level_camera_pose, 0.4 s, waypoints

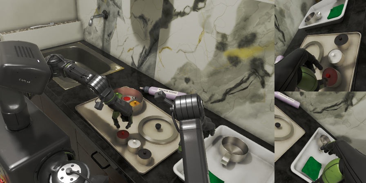R 206 529 530, 0 100 0, 68 0 73, 96, tips 15 -12 123, 21 106 124, 4 106 125, -13 107 122, -28 104 102. L -23 678 744, 0 100 0, -100 0 2, 12, tips 15 -28 124, 15 -66 125, 6 -43 74, -10 -40 66, -22 -39 60. Base. Camera 768, 3 55 83, 100 -6 0
R552632383500600500568500573096t500500500i500500500m500500500r500500500l500500500 L494669436500600500400500502012t500500500i500500500m500500500r500500500l500500500 B500500500

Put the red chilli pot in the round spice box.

L495676436500600499400500504006t500496500i500505500l500501499
